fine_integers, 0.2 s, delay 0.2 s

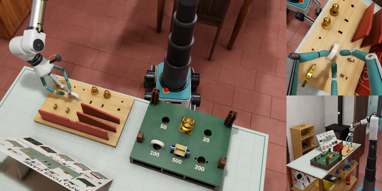R 434 -540 87, 11 46 -88, 97 -24 0, 33, tips 0 -23 199, 19 11 200, -20 11 199. Base. Camera 1144 -161 1241, -53 -2 -85, -7 100 2
43449,-53993,8681,-21950,-17205,-5466,3266,0,-2293,19947,1945,1127,19951,-1979,1129,19937,0,0,0

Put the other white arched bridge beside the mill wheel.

43660,-53250,6731,-21968,-17231,-5499,1681,0,-1394,19946,1138,703,19950,-1277,769,19936,1,-4,0
